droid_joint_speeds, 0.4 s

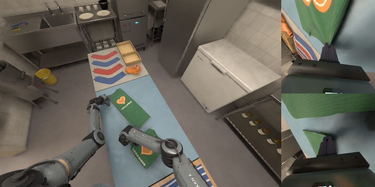R joints 43 -16 -110 55 -57 -70 95, 353 97 29, 55 -20 -81, -71 39 -58, 5. L joints 20 1 54 56 -23 -43 31, 559 484 31, 64 -1 -77, -71 38 -59, 5. Torso joints 623. Base. Head 17 60. Camera 223 20 919, 48 15 -87, 30 -95 0

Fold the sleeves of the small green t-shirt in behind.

[-0.02, 0.00, 0.00, -0.01, 0.03, -0.01, -0.03, 1.00, -0.01, 0.00, 0.01, -0.01, -0.01, 0.01, 0.00, 1.00, 0.000, 0.000, 0.000, 0.000, 0.00, 0.00]
